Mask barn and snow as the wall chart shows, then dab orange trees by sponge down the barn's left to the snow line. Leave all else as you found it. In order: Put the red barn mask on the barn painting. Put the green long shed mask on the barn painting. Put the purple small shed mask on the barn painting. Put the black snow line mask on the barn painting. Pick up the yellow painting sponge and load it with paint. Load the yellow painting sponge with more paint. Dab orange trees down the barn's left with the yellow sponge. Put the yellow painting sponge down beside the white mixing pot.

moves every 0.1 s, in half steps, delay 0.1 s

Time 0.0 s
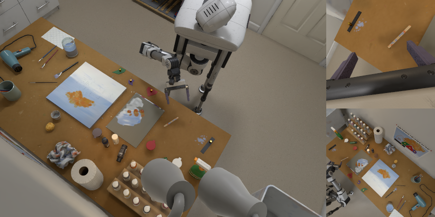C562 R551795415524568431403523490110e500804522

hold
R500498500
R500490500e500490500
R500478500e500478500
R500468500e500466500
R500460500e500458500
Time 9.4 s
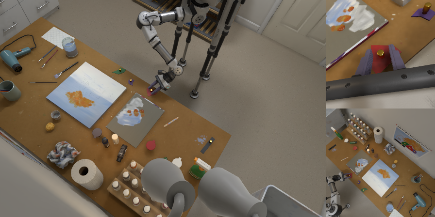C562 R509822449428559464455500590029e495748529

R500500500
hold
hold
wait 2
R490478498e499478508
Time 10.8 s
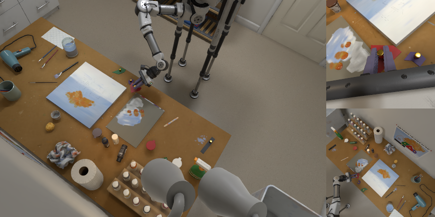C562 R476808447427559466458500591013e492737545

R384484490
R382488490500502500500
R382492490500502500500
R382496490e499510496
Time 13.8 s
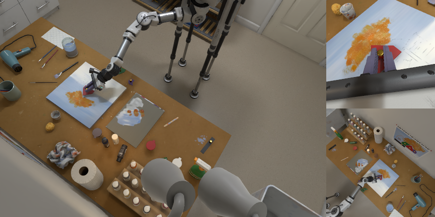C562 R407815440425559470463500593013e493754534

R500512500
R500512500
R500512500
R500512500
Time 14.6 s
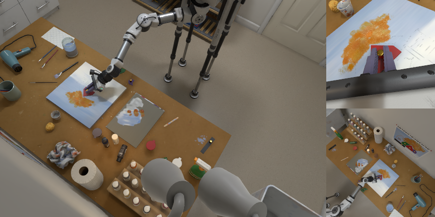C562 R407818440425558470463500593013e493756533

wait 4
R500500498500500500517
hold
hold
R500500500
hold
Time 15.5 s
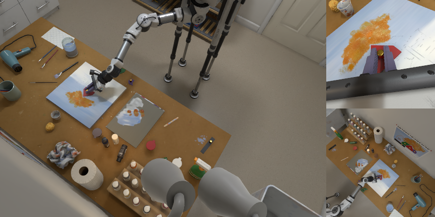C562 R407818440425559470463500593029e493756533

hold
R502494502
R509476507500496500500
R519456519498492500500
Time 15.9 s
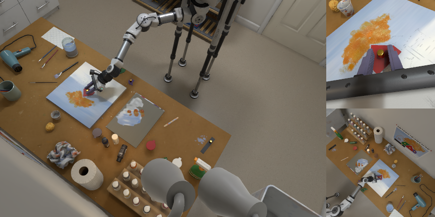C562 R408816440425559470462500593030e493754534

R536448540498488500500
R552454557500486500540
R566466569500484500540
R574476574500482500540e497448611
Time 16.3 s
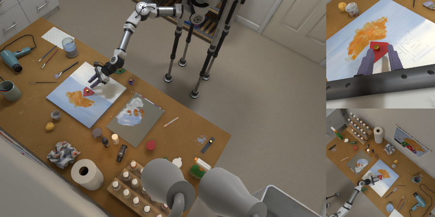C562 R418807450428558463454500589030e489744553

R577482579500482500540
R577486579500482500540
R577494581500484498528e518472608
R577498581502482498500e523472599
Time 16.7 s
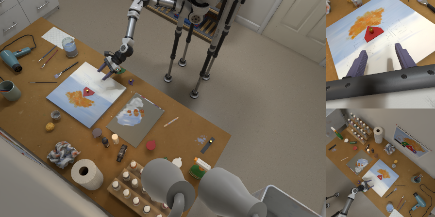C562 R433804466433558454444501583075e491737575

R577502579502482498500e528476595
R575504576500482500500e532486596
R568510569500484500500e533494590
R561514562500486500500e531500574
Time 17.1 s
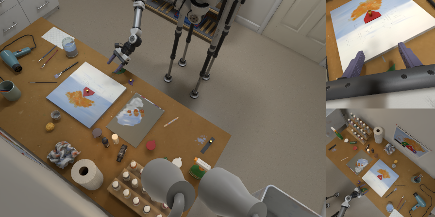C562 R448805481439558447435500576075e497734594

R551522552500488500500
R542528543500490498500e523532560
R528536529500490498500e515552547
R516534517
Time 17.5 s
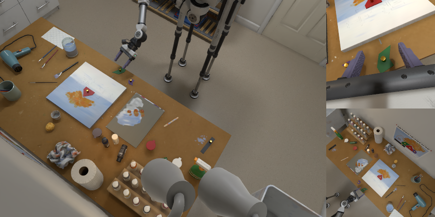C562 R457810490443559442429500571075e502739606

R507522507500496500500
hold
hold
R500500500
hold
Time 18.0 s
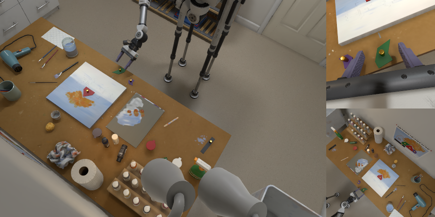C562 R458812491444559441428500569075e502742608

R500500502
hold
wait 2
R495518491500500500461
R490534484e489544492
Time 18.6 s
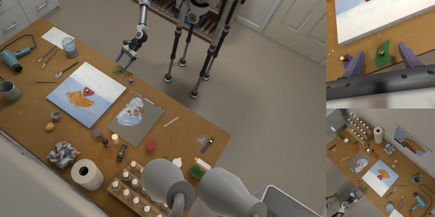C562 R458812491444559441428500569075e502743608

R487542482e489566490
R488538486e493558493
R492532489
R493524491
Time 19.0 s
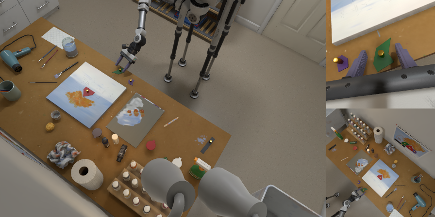C562 R455820488444559441428501569048e500754606

R495514495
hold
hold
R502500500502498500464
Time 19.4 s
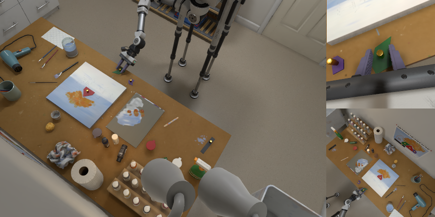C562 R454823487444559441428500569036e500756605

hold
R500500500
hold
hold
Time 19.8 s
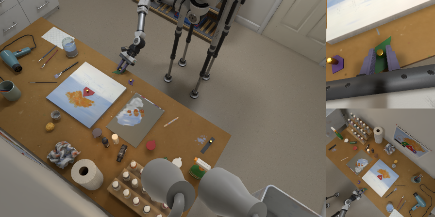C562 R455823487445559441427500569014e500755605

hold
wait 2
R497478493500502500500
R492454489500504500500
R487428480500504500500e491442478
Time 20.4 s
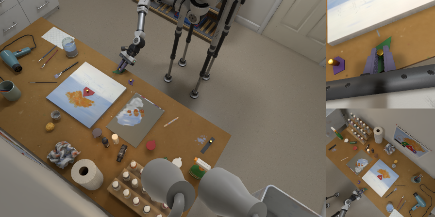C562 R454819486444559442428500570013e499752604

R482414473498506500500e490432470
R474410460498506500500e488424458
R468418446500506500500
R456436431500506502500
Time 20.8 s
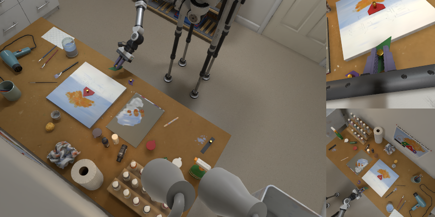C562 R449802478442559444431500572013e497739596

R450454417500506502500e475476415
R443476410500506500500e474490407
R441486408500506500500e477498401
R441498410500508500500e479518400
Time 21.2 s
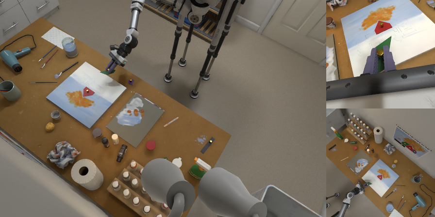C562 R438796461439559447434500575013e492736577

R443504410498508500500e484522396
R443512410498508500500e490526395
R444518415500508502500
R451532426500506502500
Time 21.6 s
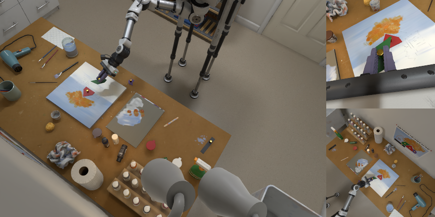C562 R426797443437559450438501579013e490740556

R459544439500506500500
R468552457500506500500
R479554468500506502500
R487552482500504502500
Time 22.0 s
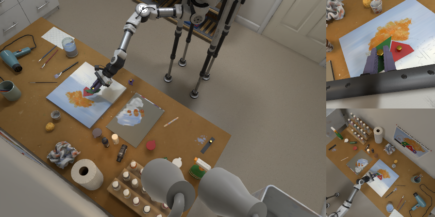C562 R419808432434558452442500581013e491749542

R492546489
R495528495500502500500
hold
hold
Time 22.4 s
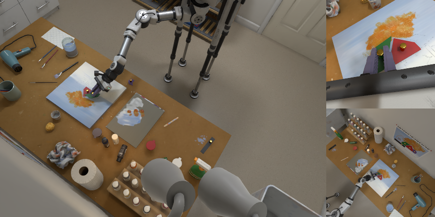C562 R419812431434558453442500582013e491754539

hold
R500504502
R502508502
R502512502502498498500
R500512500
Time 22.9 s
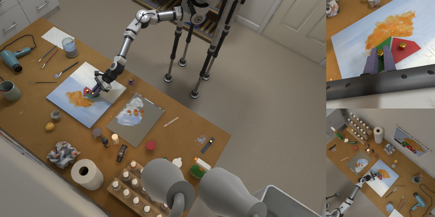C562 R419814432434559453442500582013e491755539

R500512500
R500512500
R500512500
R500510500
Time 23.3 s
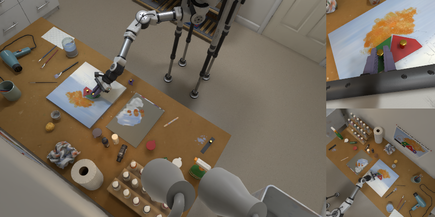C562 R419816432435559453442500581013e491756539

R502512500
R500512500
R500510500e501502496
Re501496496
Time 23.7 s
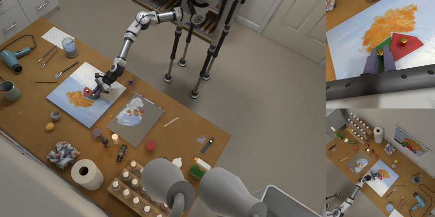C562 R419819432434559453442500581013e492757539

R500500500
hold
hold
hold
R500500498
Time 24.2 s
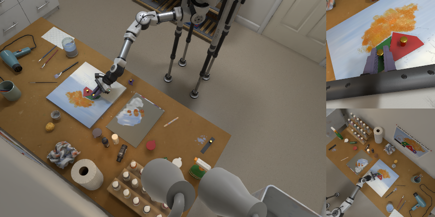C562 R419819432434559453442500581013e492757538

R499502496
R499504496
R500500500
hold
R500500500
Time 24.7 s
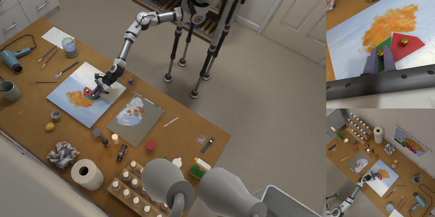C562 R419819431434559453442500581013e492757538

hold
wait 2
R500500498500500500517
hold
hold
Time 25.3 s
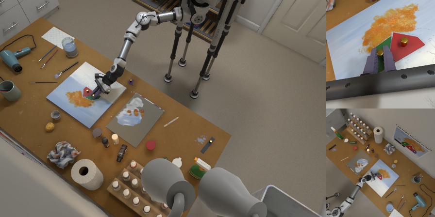C562 R418819431434559453442500581013e492757537

hold
hold
hold
R500498500
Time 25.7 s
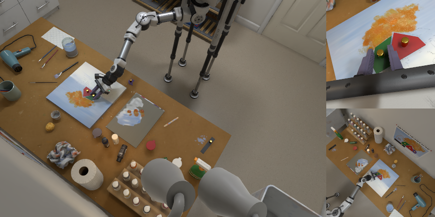C562 R419819431434559453442500581030e492757537

R507482505500498500500
R517462511500494500500
R537450526500492500500
R557450539500490500540
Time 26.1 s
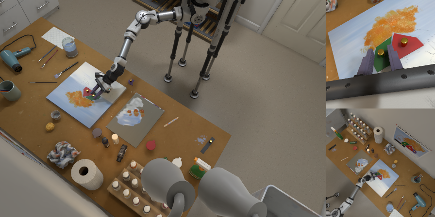C562 R421814432436559452440500580030e490752543

R575460550500486500540
R582470557500486500540e494462590
R588480560500486500540e500466593
R592486561500486500540e504470590
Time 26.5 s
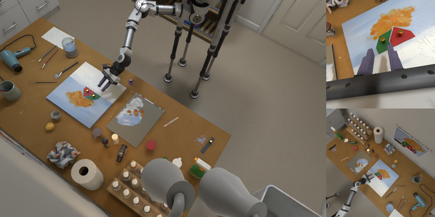C562 R436806443440559446433500574034e489745561

R592492561500484500534e507480584
R592496561500484500500e511484585
R590500560500486498500e514488581
R588502560500486498500e516492577
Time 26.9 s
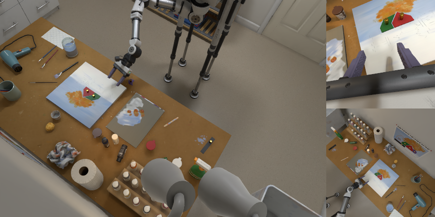C562 R454804455445558440426500567075e491742578

R583506555500486500500e516502565
R575512550500488500500e517504563
R564520542500490500500e513512547
R551526534500490500500
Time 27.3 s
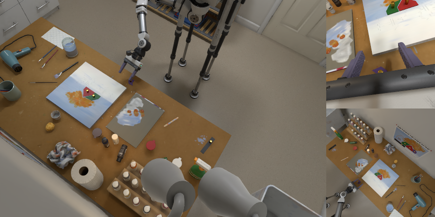C562 R470806466451558435420500561075e494743590

R537532524500492500500
R522538515500494498500
R511526506500496498500
R504510503
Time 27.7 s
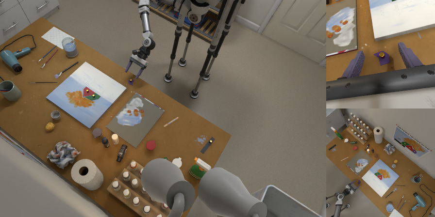C562 R477812470454559433417500556075e495748595

hold
hold
hold
R495516493500500500461
R492532487
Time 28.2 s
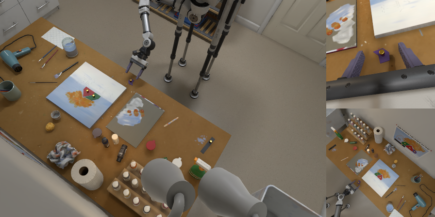C562 R477812470455559433417500556075e495749594

R491540482e491530478
R492536485
R492528489502500502500
R495522493
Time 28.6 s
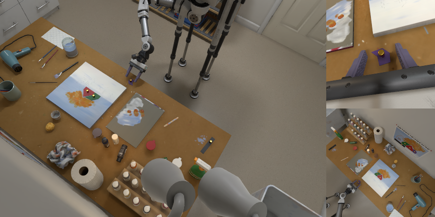C562 R475820467455559433417500556048e494755591

R497514495
hold
hold
R500500500500500500464
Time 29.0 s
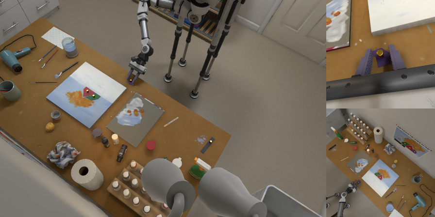C562 R475822466455559433417499556036e493756590

hold
hold
hold
hold
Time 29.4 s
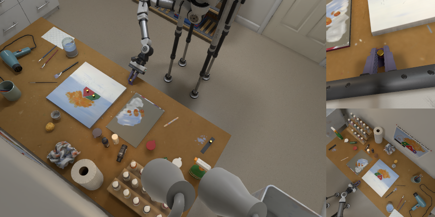C562 R475822466455559433417499556014e493756590

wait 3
R494478499
R486452498
R475426494500502500500e500426498
R465416491e503412492
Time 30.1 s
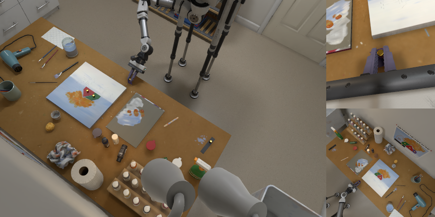C562 R473816466454559433417499556013e493749590

R448414486498502498500e506410485
R432422481e507418479
R415438477e505432468
R405458475500502502500e502446460
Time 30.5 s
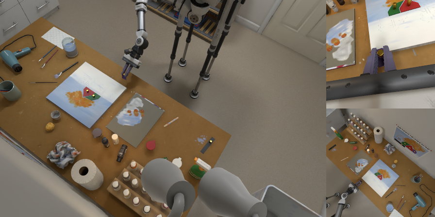C562 R461800463454559433418501557013e495732585

R396476476
R395486474500502500500
R393494473e490498444
R391498473500502500500e486518445
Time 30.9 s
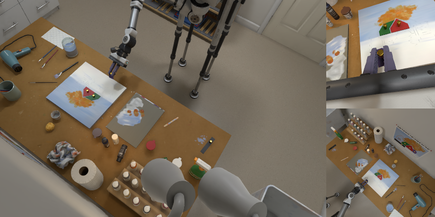C562 R441796458453559434418500558013e494726574

R391506475500504500500e484530443
R393510473e486534435
R395516474500504502500
R396522476
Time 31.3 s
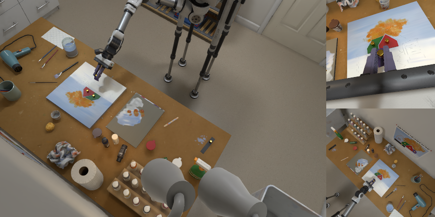C562 R419796452453559435419501559013e491734562

R408534480
R424544484500502500500
R443554487
R461558492500502500500
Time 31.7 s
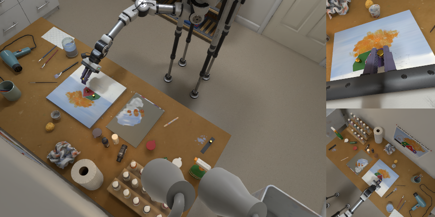C562 R402802448451558435420500560013e489752551

R476558496
R484548498500502500500
R492530499
R498512500
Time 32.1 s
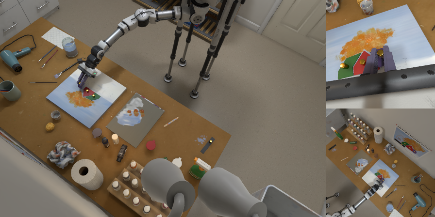C562 R397812447451558436421500561013e490761546

hold
hold
hold
R502502498
R502506498502498500500
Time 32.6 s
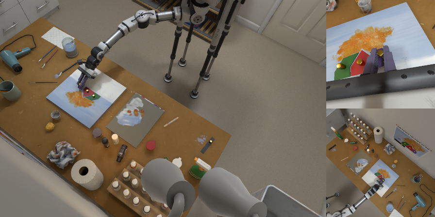C562 R397813447451559436421500561013e490761546

R504510499
R502512498500498500500
R500514500
R500514500
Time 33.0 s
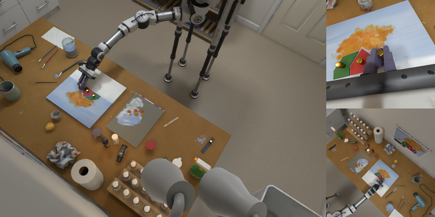C562 R397815446451559435420500560013e490762545

R500514500
R500512500
R500512500
R500512500
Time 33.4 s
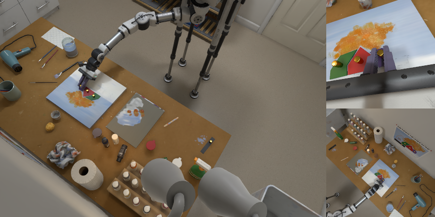C562 R397817446451559435420500560013e491764545

R500512500
R500500500
hold
hold
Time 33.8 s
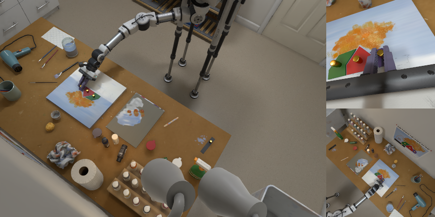C562 R397818446451559435420500560013e491764545

hold
hold
hold
R500500500500500500517
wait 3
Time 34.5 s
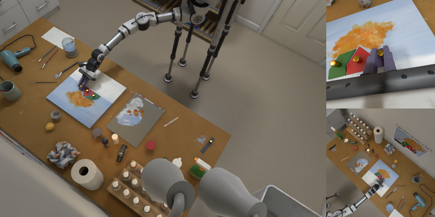C562 R397818446451559435420500560022e491764545

hold
hold
R502494500
R504474501
R506448499
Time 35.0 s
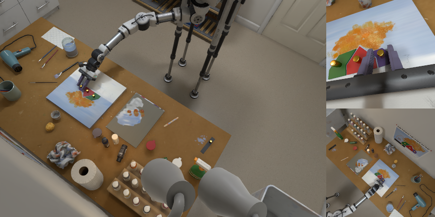C562 R398817446451559435420500560030e490763545

R507420497
R511402494500500498540
R513390494500502498540
R513386494500502500540
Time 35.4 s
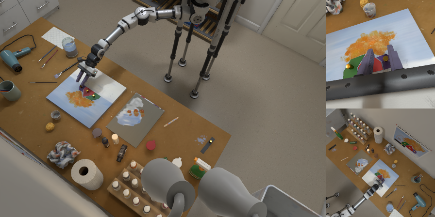C562 R399801446451559435420500560030e490750549

R513386494500500500539
R515386494500500500500
R519386493
R528388490
